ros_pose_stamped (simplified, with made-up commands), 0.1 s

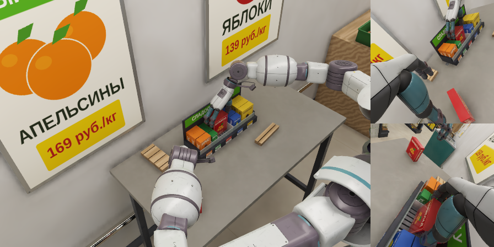R 766 -79 126, 10 1 -99, 0 100 1, 97, tips 22 1 153, 33 118 154, 9 118 155. L 581 305 216, 1 0 -100, -88 47 -1, 108, tips 22 7 153, 34 -122 155, 9 -122 154. Base. Camera -105 829 1338, 55 -44 -70, -66 -75 -5
right_pose: {position: {x: 0.7661, y: -0.0789, z: 0.1255}, orientation: {x: 0.002, y: 0.999, z: 0.004, w: 0.052}}
right_gripper: {position: 0.0966}
right_thumb: {thumb_x: 0.0217, thumb_y: 0.0009, thumb_z: 0.1531}
right_index: {index_x: 0.0334, index_y: 0.1178, index_z: 0.1542}
right_middle: {middle_x: 0.0093, middle_y: 0.1180, middle_z: 0.1547}
left_pose: {position: {x: 0.5808, y: 0.3048, z: 0.2164}, orientation: {x: -0.517, y: 0.856, z: -0.003, w: 0.004}}
left_gripper: {position: 0.1082}
left_thumb: {thumb_x: 0.0216, thumb_y: 0.0065, thumb_z: 0.1530}
left_index: {index_x: 0.0338, index_y: -0.1218, index_z: 0.1548}
left_middle: {middle_x: 0.0093, middle_y: -0.1223, middle_z: 0.1544}
base: {forward: 0.0000, left: 0.0000, turn_left: 0.000}

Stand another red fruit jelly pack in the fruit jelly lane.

right_pose: {position: {x: 0.7654, y: -0.0803, z: 0.1381}, orientation: {x: 0.004, y: 0.999, z: 0.004, w: 0.053}}
right_gripper: {position: 0.1037}
right_thumb: {thumb_x: 0.0217, thumb_y: -0.0047, thumb_z: 0.1531}
right_index: {index_x: 0.0334, index_y: 0.1223, index_z: 0.1542}
right_middle: {middle_x: 0.0093, middle_y: 0.1229, middle_z: 0.1547}
left_pose: {position: {x: 0.5576, y: 0.2898, z: 0.1655}, orientation: {x: -0.521, y: 0.854, z: -0.007, w: 0.003}}
left_gripper: {position: 0.1154}
left_thumb: {thumb_x: 0.0217, thumb_y: 0.0092, thumb_z: 0.1530}
left_index: {index_x: 0.0338, index_y: -0.1258, index_z: 0.1545}
left_middle: {middle_x: 0.0092, middle_y: -0.1253, middle_z: 0.1543}
